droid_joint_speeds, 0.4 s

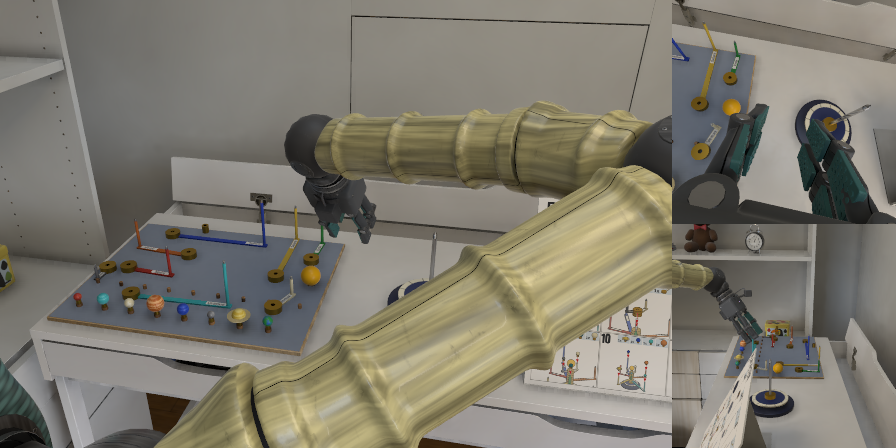R joints 146 59 39 125 -105 -67 81, 703 -347 203, 57 -17 -80, -29 -96 0, 46. Torso joints 476. Camera -195 -419 669, 88 10 -46, 11 -99 0

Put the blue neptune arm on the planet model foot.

[-0.36, -0.54, 0.19, -0.23, 0.03, 0.06, 0.47, 0.59, 0.001]
